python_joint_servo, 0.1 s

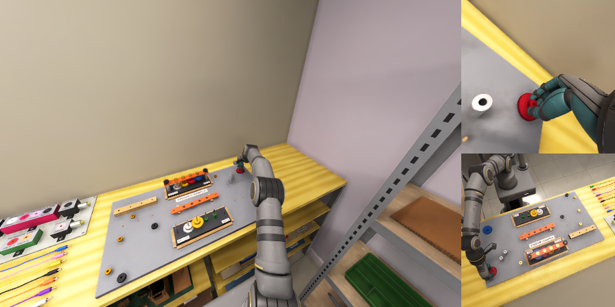R joints 30 56 10 51 2 38 -17, 655 -241 35, 0 0 -100, 98 -19 0, 10, tips 12 27 105, 21 49 106, 5 50 105. Torso joints 507. Base. Camera 20 121 624, 76 -35 -55, -42 -91 0
arm.servo_j([0.528, 0.971, 0.179, 0.882, 0.030, 0.671, -0.297])
arm.gripper.move(0.010)
arm.move_thumb(0.012, 0.027, 0.105)
arm.move_index(0.021, 0.049, 0.106)
arm.move_middle(0.005, 0.050, 0.105)
torso.move(0.507)
base.move(0.000, 0.000, 0.000)

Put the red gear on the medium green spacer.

arm.servo_j([0.527, 0.956, 0.178, 0.883, 0.029, 0.686, -0.294])
arm.gripper.move(0.000)
arm.move_thumb(0.014, 0.039, 0.101)
arm.move_index(0.019, 0.043, 0.104)
arm.move_middle(0.005, 0.045, 0.103)
